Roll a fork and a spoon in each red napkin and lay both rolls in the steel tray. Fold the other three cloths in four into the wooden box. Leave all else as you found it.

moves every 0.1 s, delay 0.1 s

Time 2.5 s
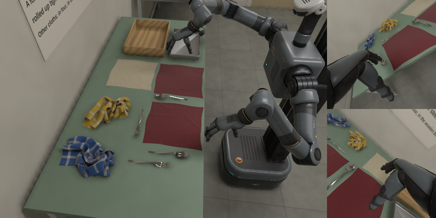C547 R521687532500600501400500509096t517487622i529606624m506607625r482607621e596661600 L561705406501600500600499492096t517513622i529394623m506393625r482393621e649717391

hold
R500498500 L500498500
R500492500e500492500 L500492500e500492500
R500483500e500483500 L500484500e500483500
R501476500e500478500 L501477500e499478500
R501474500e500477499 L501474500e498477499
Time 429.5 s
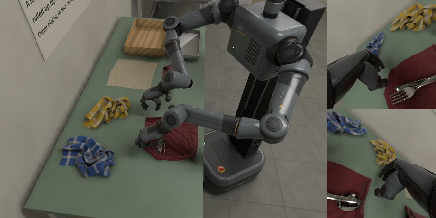C547 R485725461500600500403500523036t517520624i526573625m506573625r487540566e512661546 L484726409500600500600500506034t517478624i526428624m506428624r487460566e596668385

R498505490 L499505500m500499500
R499505490 L499505501
R499508491 L499506502
R499509492 L499507502
R500508494 L499506502
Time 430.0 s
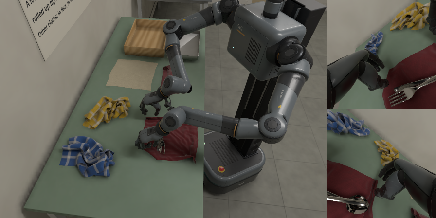C547 R484729457500600500403500523036t517520624i526573625m506573625r487540566e512663541 L484729409500600500600500506036t517479624i526427625m506427624r487460567e595669386

R500506496 L499505501
hold
hold
hold
R501502500501496500500t500501500i500499500m500499500 L501502502500503500500t500498500i500502500m500502500
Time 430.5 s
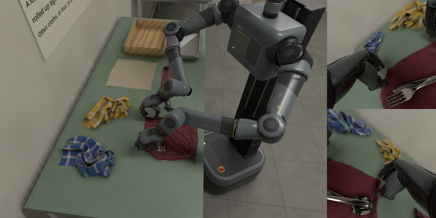C547 R484731455500600499403500523036t517520624i526573625m506573625r487540566e513664539 L484731409500600500600500505036t517479624i526427625m506427624r487460567e595670387

R502504500501492500500 L501504503500507500500t500496500i500501500m500501500r500500499
R502506500500488501500t500501500 L502507505499512500500t500492499i500503500m500503500r500500497
R502508501500486500500 L502509506499514500500t500499500i500501500m500501500r500500499
R503509501500488500500e498496508 L502510506500511500500t500502500m500501500r500500501
R502509501499493500500 L501509504500507500500
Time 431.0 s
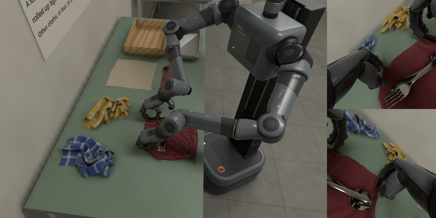C547 R485734456500600501400500502034t517521624i526572625m506572625r487540566e513663543 L484735412500600500599500486029t517475623i526430625m506429624r487460566e594669386

R501509500 L500509502
R500508500 L500508500
R500506500500500500500 L501507500
R500505500 L500504500
L500502500
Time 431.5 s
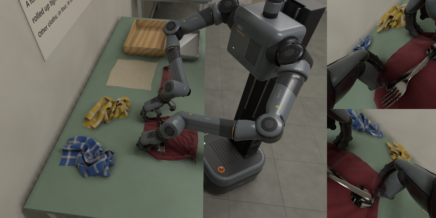C547 R485738455500600500400500500034t517521624i526572625m506572624r487540566e513664543 L484738412500600500599500483031t517477623i526429625m506429624r487460567e594671387

hold
hold
Rt500503500i500497500m500498500 Lt500498500i500502500m500502500
Rt500505500i500495500m500495500 Lt500496500i500505500m500505500
Ri500495500
Rt500505500i500495500m500496500 Lt500496500i500505500m500505500
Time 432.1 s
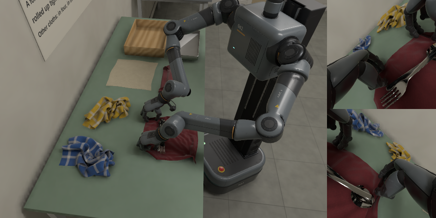C547 R485738455500600500400500500027t517524624i525568625m506568624r487540566e513664543 L485738412500600500599500483025t516474623i525433625m506433624r487460567e594671387

Rt500505500i500495500m500496500 Lt500496500i500505500m500505500
Rt500505500i499495500m500496500 Lt500496500i500505500m500505500
Rt500505500i499494500m500496500 Lt500496500i500505500m500505500
Rt500505500i499494500m500496501 Lt500495500i500505500m500505500
Rt500506500i499494500m500496501 Lt501495500i500505500m500505500
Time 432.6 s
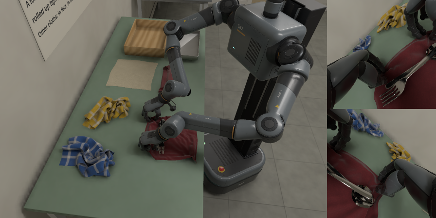C547 R485738455500600500400500500014t517530624i525560625m506561624r487540566e513664543 L485738412500600500599500483013t516470624i525441625m506441624r487460567e594671387

Rt500506500i499494500m500495500 Lt501495500i499506500m500505500
Rt500506500i499494500m500495500 Lt500495500i499506500m500505500
Rt500506500i499493500m500495500 Lt500495500i499506500m500505500
Rt500507500i499493499m500495500 Lt500494500i499506499m500505500
Rt500507499m500495500 Lt500494500i500505499m500505500
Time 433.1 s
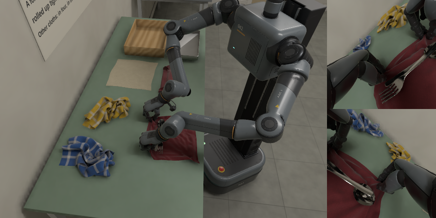C547 R485737455500600499400500500000t516537625i524552625m506554625r487540566e513664543 L485738412499600500599501483000t516464624i524449625m506448625r487460567e594671387

Rt500504499m500495500 Lt500493500i500504499m500505500
Rt501506498i500497499m500498499 L500503500t501493498m500504498
Rt501510497i500495498m500498498 Lt501488496i499507498m500507497r500500498
Rt501514496i499493498m500496498r500500497 Lt502484495i499509497m500508496r500500497
Rt502516495i499492497m500495497 Lr500500497
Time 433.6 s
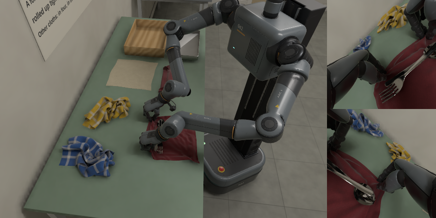C547 R485738455500600500400500500000t516538624i524552625m506552625r487540566e513664543 L484738412499600500599501483000t516464625i524451625m506450626r487460565e594671387

Rr500500497 Lr500500497
Rr500500497 Lr500500497
Rr500500497 Lm500508496r500500497
Rr500500497 Lr500500497
Rr500500497 Lr500500497
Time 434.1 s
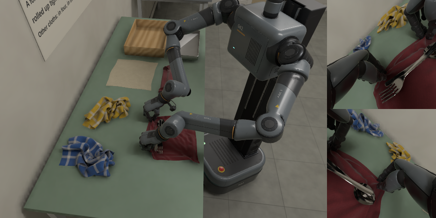C547 R485738455500600499400500500000t516538625i524552625m506552624r487540560e513664543 L484738412499600500599501483000t516463625i524450625m506450626r487460560e594671387

hold
Rr500501498 Lr500499498
hold
Rr500501499 Lr500499499
Rr500501499 Lr500499499
Rr500501499 Lr500499499
Rr500501499
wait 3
R499502501t502521493i499488496m500492497r500500501 L500502500t502479492i499511495m500510494
R499500501t503525490i499486495m500490495 L499500500t503474490i499513495m500512493
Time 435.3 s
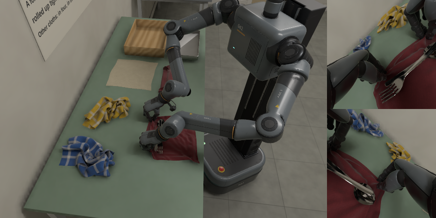C547 R485738455500600499400500500000t516538625i524552625m506552624r486543556e513664543 L484738412499600500599501483000t516463625i524450625m506450626r486458556e594671387

R498498501501500501500t503525490 L498498499501500500500i499514494e499495498
R498496501500500502500 L498496499501500501500m500512493
R499494501500500502500t504526490i499486495r500500499 L498494499500500502500
R499493501500500502500 L499494499500500502500t504475490
R499493501500500502500 L499493499500500502500
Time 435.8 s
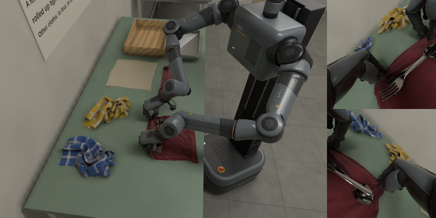C547 R485735456497600500400497500000t516539625i524552625m506551625r486543556e513663544 L484736412497600500599503483000t516462625i524450625m506450625r486458556e594669387

R500494501500500502500 L500494499500500502500
R502495500500500503500 L502495500501500503500
R504495500500500504500 L503495499501500504500
R504495500500500504500 L503494499501500504500
R504495500500500503500 L503494499501500504500
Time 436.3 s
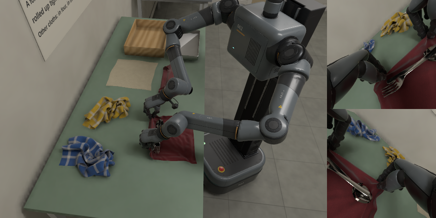C547 R485732456491600500400491500000t516539625i524552625m506551625r486543556e512663544 L484733412492600501598508483000t516462624i524450625m506450625r486458556e598669385

R504494500500500504500 L503495500501500504500
R504494500500500504500 L503496500501500503500
R504495500500500504500 L503495499500500503500
R504495500500500503500 L503495499500501504500
R503496500500500503500 L503496500501501503500
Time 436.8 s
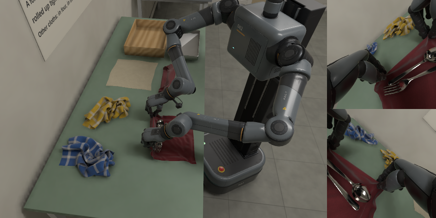C547 R487729456485599500401485500000t516539625i524552625m506551625r486543556e512663544 L485730412485599503597515483000t516462624i524450625m506450625r486458556e602670383

R502497500 L502497499501500502500
hold
hold
hold
hold
